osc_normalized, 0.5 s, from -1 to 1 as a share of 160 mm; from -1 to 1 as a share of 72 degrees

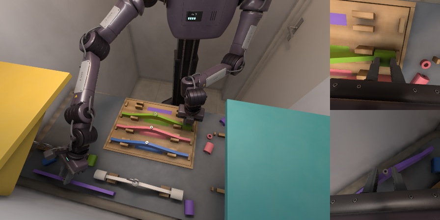R 684 -554 973, 52 -52 -67, -71 -71 0, 28. L 443 -48 937, 0 0 -100, 23 97 0, 22. Base. Camera 785 -167 1595, -54 1 -84, 2 100 -1

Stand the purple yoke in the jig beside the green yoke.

[0.031, -0.036, -0.048, 0.000, 0.000, 0.000, 1.00, 0.000, 0.000, 0.000, 0.000, 0.000, 0.000, 0.60, 0.000, 0.000, 0.000]
